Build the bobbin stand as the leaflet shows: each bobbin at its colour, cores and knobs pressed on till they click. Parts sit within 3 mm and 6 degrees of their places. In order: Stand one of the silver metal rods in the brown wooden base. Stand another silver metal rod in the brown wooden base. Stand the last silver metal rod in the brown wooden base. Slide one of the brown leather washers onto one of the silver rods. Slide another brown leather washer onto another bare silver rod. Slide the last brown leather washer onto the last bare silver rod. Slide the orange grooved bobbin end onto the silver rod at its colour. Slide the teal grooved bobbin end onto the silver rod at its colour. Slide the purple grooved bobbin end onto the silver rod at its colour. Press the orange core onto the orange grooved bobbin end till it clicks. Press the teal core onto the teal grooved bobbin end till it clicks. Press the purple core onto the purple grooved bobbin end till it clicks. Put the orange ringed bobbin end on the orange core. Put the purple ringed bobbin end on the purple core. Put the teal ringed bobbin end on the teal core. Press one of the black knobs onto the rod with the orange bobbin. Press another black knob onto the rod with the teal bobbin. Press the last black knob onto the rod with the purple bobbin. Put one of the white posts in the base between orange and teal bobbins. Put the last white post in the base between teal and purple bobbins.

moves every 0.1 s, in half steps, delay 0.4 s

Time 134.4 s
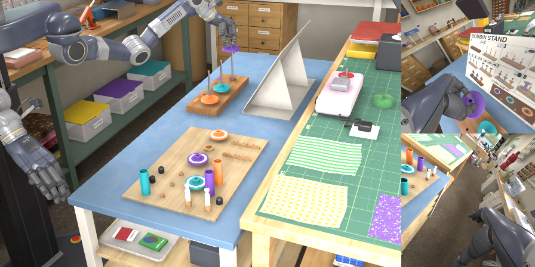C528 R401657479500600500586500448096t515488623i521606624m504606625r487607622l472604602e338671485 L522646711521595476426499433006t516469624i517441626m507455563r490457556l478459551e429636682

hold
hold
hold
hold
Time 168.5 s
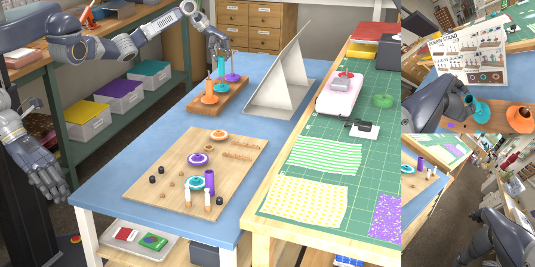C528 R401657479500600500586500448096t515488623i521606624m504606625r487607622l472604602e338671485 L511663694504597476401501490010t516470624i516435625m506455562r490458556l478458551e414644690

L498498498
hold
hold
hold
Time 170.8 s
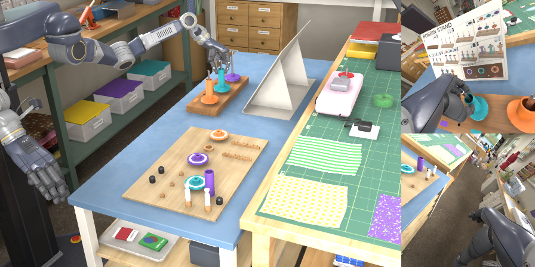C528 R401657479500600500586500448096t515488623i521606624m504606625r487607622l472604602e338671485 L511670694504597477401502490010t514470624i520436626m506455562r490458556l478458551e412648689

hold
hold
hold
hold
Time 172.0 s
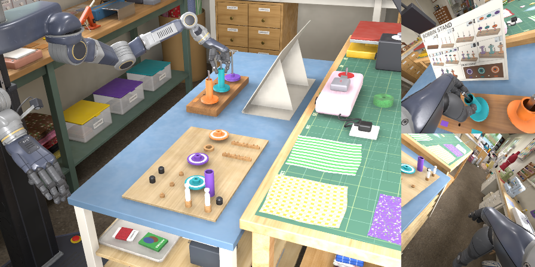C528 R401657479500600500586500448096t515488623i521606624m504606625r487607622l472604602e338671485 L511670695504597477401502490013t518472625i515434626m506455562r490458556l478458551e412648689

Lt498505500i500495500m500502507r500501504l500501503
Lm500501508r500502507l501502506
Lt498501500m500500506r500501504l500501503
Lm500500505r500499503l500500503
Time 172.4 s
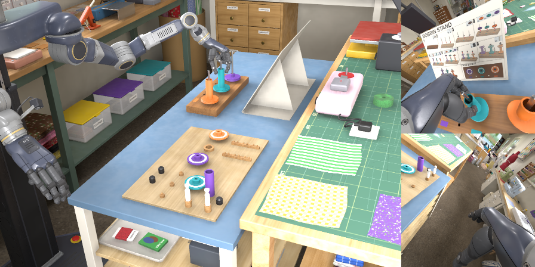C528 R401657479500600500586500448096t515488623i521606624m504606625r487607622l472604602e338671485 L511670695504597477401502490021t517478625i515428626m506456565r490458558l478459552e412648689

Lm500500502r500500502l500500502
L498494500m500500502r500501503
L496472500
L496448494l501500501
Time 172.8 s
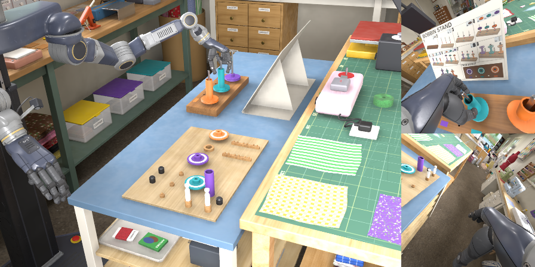C528 R401657479500600500586500448096t515488623i521606624m504606625r487607622l472604602e338671485 L511670695504597477401502490023t515479625i515426626m506456572r490459563l478460557e412648689

L496430472e507466510
L493424448
L491442421500498500500l500501501
L490468399
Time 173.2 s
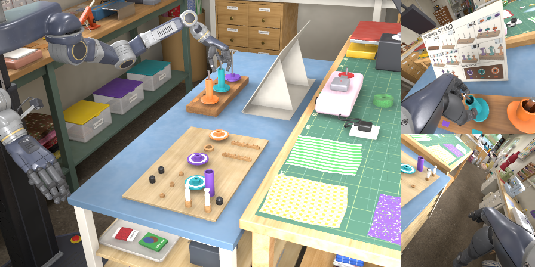C528 R401657479500600500586500448096t515488623i521606624m504606625r487607622l472604602e338671485 L511663693504597477401502490023t515480625i515426626m506457574r490460566l479460559e413646690

L488482391498498502500
L488484391e515502491
L488482391500498500500e519496491
L488484391500498500500e527496486
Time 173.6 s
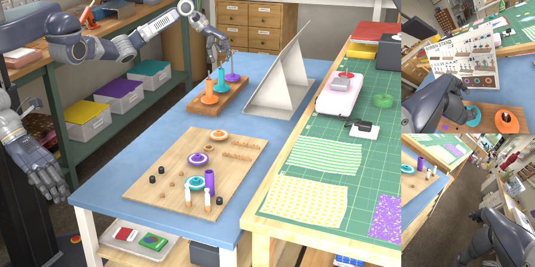C528 R401657479500600500586500448096t515488623i521606624m504606625r487607622l472604602e338671485 L509653675504597477401502489023t515480625i515426626m506457574r490460566l478461560e414643690

L488484391498498500500e533496480
L488486391498498500500e537494476
L488488391e542490472
L488492391500498500500e546488469
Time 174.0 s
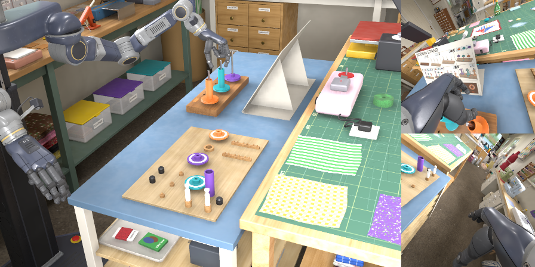C528 R401657479500600500586500448096t515488623i521606624m504606625r487607622l472604602e338671485 L507650651504597476401501487023t515480625i515426626m506457574r490460566l478461560e418643688

L488496391e548488463
L488498391498498502500e551488457
L488500391e551486451
L488504391500498500500e551488443
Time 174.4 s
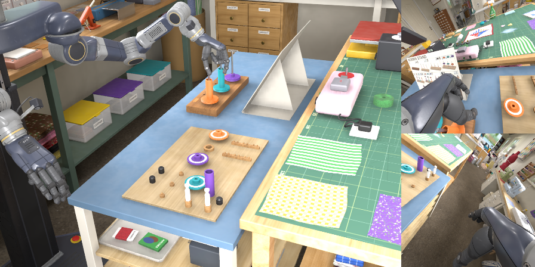C528 R401657479500600500586500448096t515488623i521606624m504606625r487607622l472604602e338671485 L506648630505597476401501485023t515480625i515426626m506457574r490460566l478461560e427641682

L488508391500496500500e550490439
L488510391e546490437
L488512391e544490426
L490516393498498500500e539492424
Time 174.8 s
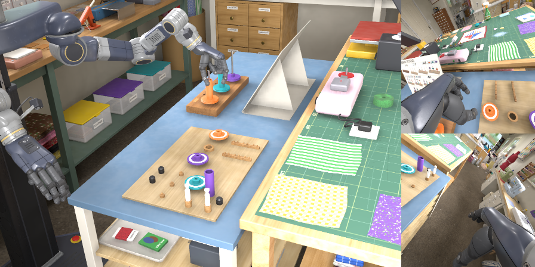C528 R401657479500600500586500448096t515488623i521606624m504606625r487607622l472604602e338671485 L504649603504597476401500483023t515480625i515426626m506457574r490460566l478461560e438639672

L490520393e535492420
L488522395500498498500
L488524395500498498500
L490526395498496500500
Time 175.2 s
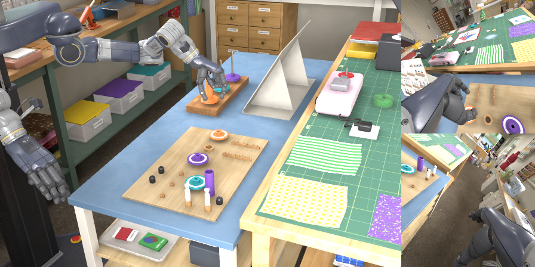C528 R401657479500600500586500448096t515488623i521606624m504606625r487607622l472604602e338671485 L502652579505597475402500481023t515480625i515426626m506457574r490460566l478461560e447636656

L490528395e513492411
L488528395
L488526397500498498500
L488526397
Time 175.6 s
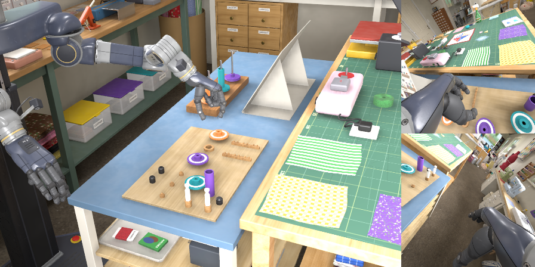C528 R401657479500600500586500448096t515488623i521606624m504606625r487607622l472604602e338671485 L500657559505597475402500480023t515480625i515426626m506457574r490460566l478461560e453636638

L490528399498498500500
L491530409e483492415
L493534442498498500500
L496536474
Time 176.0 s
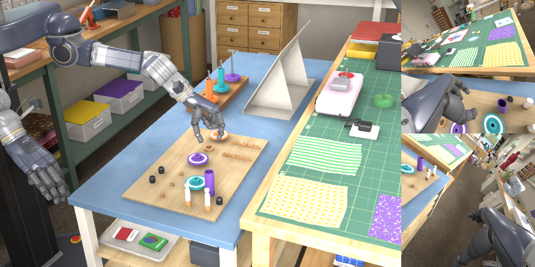C528 R401657479500600500586500448096t515488623i521606624m504606625r487607622l472604602e338671485 L498663536506597476402500478023t515480625i515426626m506457574r490460566l478461560e453635617

L498524496
L500508502
hold
hold
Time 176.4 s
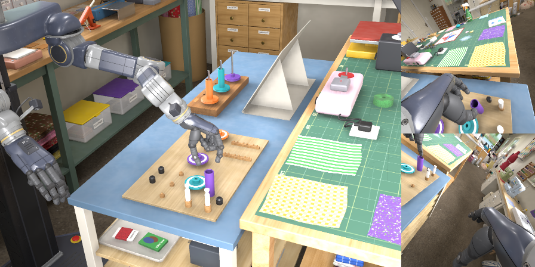C528 R400658479500600501586500448096t515488623i521606624m504606625r487607622l472604602e338671485 L497671521505597475403500477023t515480625i515426626m506457574r490460566l478461560e450635604

hold
hold
L500498504
L502498506
hold
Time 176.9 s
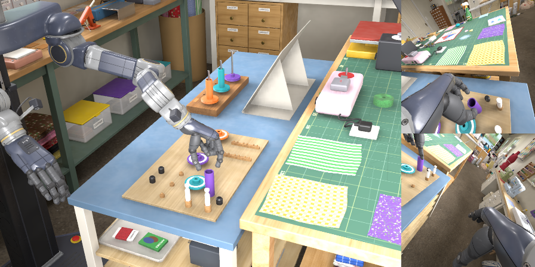C528 R401657479500600501586500448096t515488623i521606624m504606625r487607622l472604602e338671485 L497672521506597475403500477023t515480625i515426626m506457574r490460566l478461560e450636604

hold
hold
L498516502
L498532502
L500536502
